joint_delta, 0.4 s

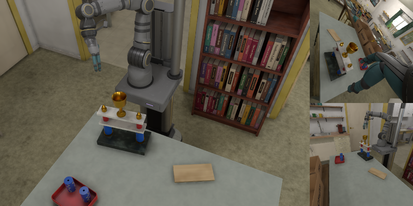R joints 0 -27 -24 109 22 79 -63, 320 -66 1179, 0 0 -100, 79 61 0, 70, tips 12 -2 104, 18 81 105, 3 81 105. Torso joints 531. Base. Camera 1100 560 1954, -63 -28 -73, -41 91 0

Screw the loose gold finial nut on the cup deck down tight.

R499503500499501498500500t500500500i500500500m500500500
